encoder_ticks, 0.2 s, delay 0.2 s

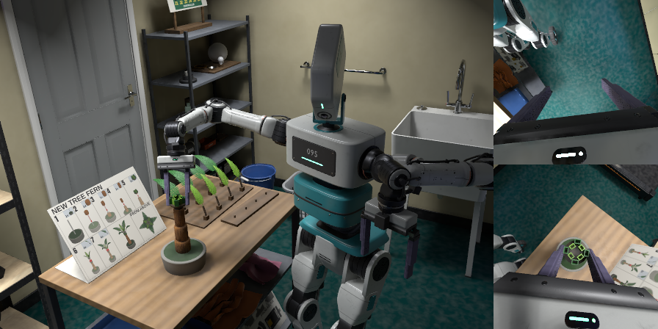R joints 115 65 -107 97 110 -71 159, 524 -294 262, 27 33 -91, 77 -63 0, 56. L joints 25 106 -8 119 111 -98 26, 308 429 288, 0 0 -100, 0 100 0, 128. Torso joints 389. Base. Camera 1244 1037 1069, -56 -72 -41, -78 63 -4
3355,2786,827,3148,3297,1244,3852,56,2333,3253,1955,3398,3314,933,2340,128,389,0,0,2048

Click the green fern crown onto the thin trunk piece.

3353,2782,828,3145,3296,1243,3853,71,2332,3253,1955,3397,3314,933,2339,128,390,0,0,2048
